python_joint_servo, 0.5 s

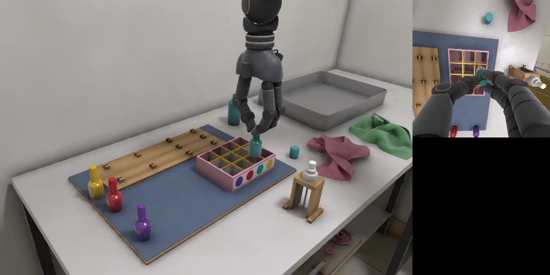R joints 121 19 -121 111 -62 24 -24, 676 -32 142, -7 -2 -100, -92 -39 8, 2, tips 0 -13 177, 15 10 178, -15 11 179. Torso joints 576. Camera 65 333 486, 82 -32 -48, -35 -93 3
arm.servo_j([2.104, 0.336, -2.120, 1.940, -1.091, 0.411, -0.426])
arm.gripper.move(0.002)
arm.move_thumb(0.000, -0.013, 0.177)
arm.move_index(0.015, 0.010, 0.178)
arm.move_middle(-0.015, 0.011, 0.179)
torso.move(0.576)

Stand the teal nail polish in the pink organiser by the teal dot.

arm.servo_j([2.095, 0.333, -2.124, 1.938, -1.090, 0.402, -0.425])
arm.gripper.move(0.000)
arm.move_thumb(0.000, -0.009, 0.175)
arm.move_index(0.015, 0.007, 0.177)
arm.move_middle(-0.015, 0.006, 0.177)
